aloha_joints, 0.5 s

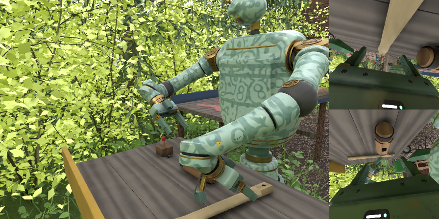R joints 59 33 -59 96 124 -86 148, 445 -37 968, -20 71 -68, -96 -28 0, 88. L joints 77 27 -100 53 159 -137 77, 426 263 859, -73 2 -69, -3 -100 1, 96. Torso joints 345. Base. Camera 895 685 1234, -47 -86 -22, -87 49 -4
[1.352, 0.471, -1.742, 0.930, 2.776, -2.395, 1.344, 0.88, 1.037, 0.581, -1.027, 1.677, 2.170, -1.506, 2.582, 0.80, 0.345, 0.000, 0.000, 0.000]

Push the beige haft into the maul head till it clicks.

[1.269, 0.417, -1.708, 0.822, 2.659, -2.332, 1.248, 0.88, 1.037, 0.581, -1.027, 1.677, 2.170, -1.506, 2.581, 0.80, 0.345, 0.000, 0.000, 0.000]
